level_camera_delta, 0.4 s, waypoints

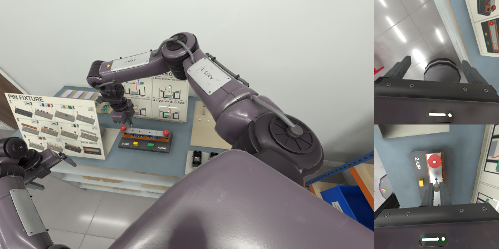R -280 553 433, 0 100 0, 12 0 99, 12. L -512 574 192, 0 100 0, 65 0 76, 110. Base. Head -49 52. Camera 680, 0 79 62, 100 0 0

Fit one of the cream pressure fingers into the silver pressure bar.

R501502499500500500488 L500500500500500500500 B500500500
